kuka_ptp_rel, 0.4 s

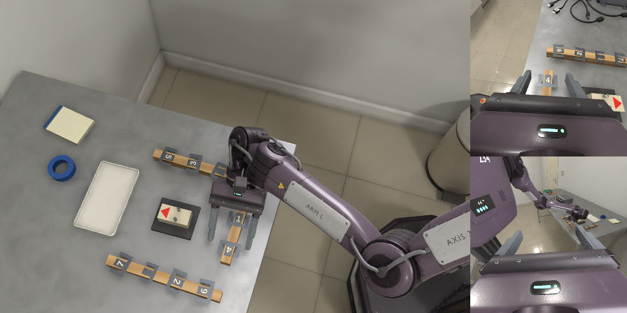R joints 33 71 -28 126 -50 53 -127, 340 -83 411, -27 94 -22, 96 29 5, 110. L joints 10 38 -7 71 -14 -111 -46, 372 571 66, -52 60 -61, 76 65 0, 70. Torso joints 889. Camera 130 712 1043, 36 -24 -90, -58 -81 -1

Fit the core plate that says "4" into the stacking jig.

L: PTP_REL {A1 0.02, A2 -0.13, A3 -1.54, A4 -5.16, A5 0.61, A6 5.13, A7 1.51}
